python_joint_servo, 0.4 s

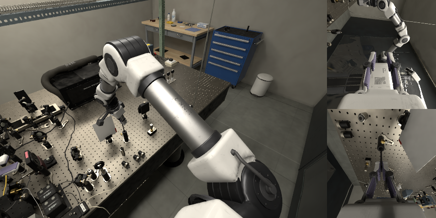R joints 120 2 80 -24 -39 -81, 646 -316 1067, 3 -24 -97, 99 14 0, 4. L joints 112 5 72 73 -109 132, 583 92 1252, -34 -93 10, 9 8 99, 30. Torso joints 832. Camera 115 -62 1652, 50 -55 -67, -73 -68 0
right.servo_j([2.091, 0.033, 1.404, -0.419, -0.685, -1.415])
right.gripper.move(0.004)
left.servo_j([1.949, 0.094, 1.254, 1.271, -1.901, 2.297])
left.gripper.move(0.030)
torso.move(0.832)

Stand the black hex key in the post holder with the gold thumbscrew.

right.servo_j([2.003, 0.031, 1.377, -0.450, -0.624, -1.374])
right.gripper.move(0.000)
left.servo_j([1.950, 0.094, 1.256, 1.271, -1.901, 2.295])
